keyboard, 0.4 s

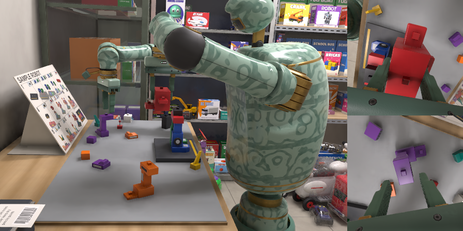R -245 291 1195, 0 100 1, -58 -1 82, 49. L -30 187 963, -1 100 -1, -99 -1 -15, 46. Base. Camera 416, 1 25 97, 100 -5 0

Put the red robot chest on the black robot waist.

L> d46 r2 w66 e3 x10
